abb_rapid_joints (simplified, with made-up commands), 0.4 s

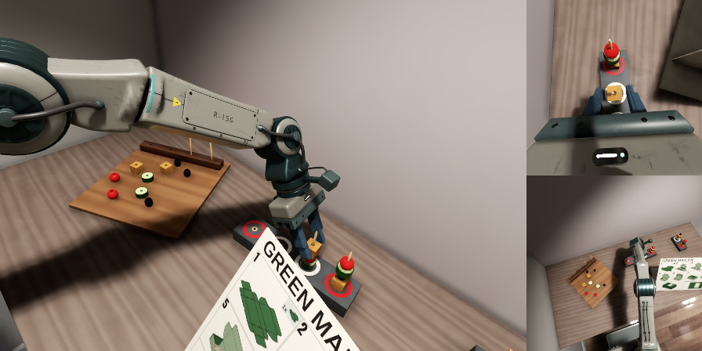R joints 16 64 -2 52 -31 56 -96, 729 -315 93, 4 -50 -87, -100 -9 0, 43. Torso joints 585. Base. Camera 363 -480 547, 61 51 -61, 68 -72 8
MoveAbsJ [16.2,64.1,-2.2,52.1,-31.4,56.0,-96.0], v10, fine, tool0;
g_MoveTo 42.8;
Set_torso [585.4];
Set_base [0.0,0.0,0.0];

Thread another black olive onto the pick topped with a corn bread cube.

MoveAbsJ [12.6,55.3,-0.7,67.2,-35.0,46.5,-99.0], v200, fine, tool0;
